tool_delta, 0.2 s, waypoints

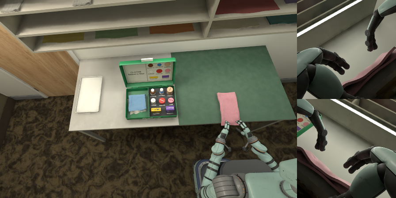R 578 1199 280, -42 54 73, -18 -83 52, 57, tips 13 5 104, 18 74 105, 3 74 105. L 492 1200 277, 36 54 76, -13 84 -53, 57, tips 13 -5 104, 18 -74 105, 3 -74 105. Base. Camera 1209, -7 92 39, 100 7 0

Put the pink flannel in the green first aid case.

R498499507499500500501t500501500i500500500m500499500 L497501506500500500501t500500500i500501500m500500500 B500500500
